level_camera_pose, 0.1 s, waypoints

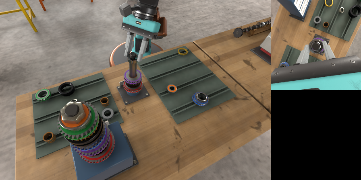R -2 344 390, -23 89 -40, -87 0 50, 41. Camera 559, 1 82 58, 100 -1 0
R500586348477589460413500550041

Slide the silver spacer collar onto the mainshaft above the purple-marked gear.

R500591348477588459413500549033
